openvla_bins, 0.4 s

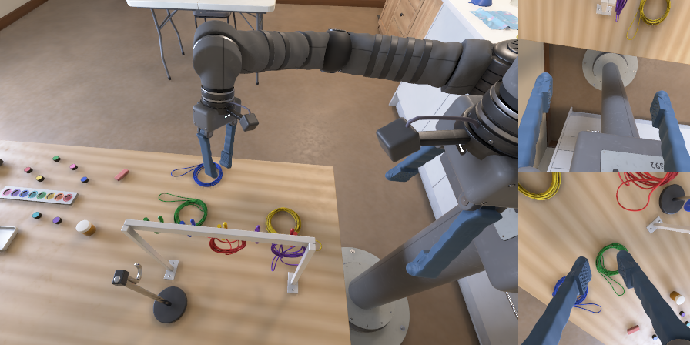R -96 -16 579, -10 77 63, -57 47 -67, 34. L 206 60 329, 0 58 81, 12 -81 58, 124. Camera 707, 0 -59 -81

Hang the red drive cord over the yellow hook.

114 125 198 142 197 191 70 128 128 128 128 128 128 255
